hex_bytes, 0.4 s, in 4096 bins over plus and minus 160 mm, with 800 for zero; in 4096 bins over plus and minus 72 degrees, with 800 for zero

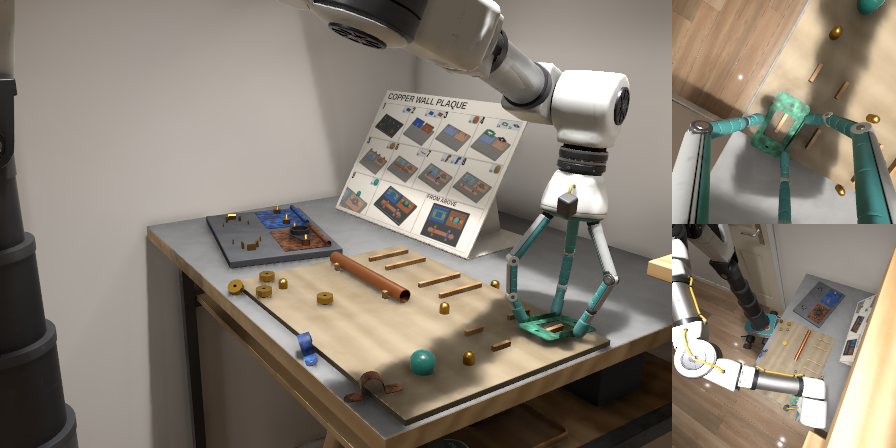R 295 381 799, -10 99 -6, -54 0 84, 68, tips 0 -41 199, 34 21 199, -34 21 200. Base. Camera 406, 0 29 96, 100 1 0

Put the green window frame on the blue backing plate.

83E8B46AB7F97FE84FB1F8008008008057F47FB800800800800800800
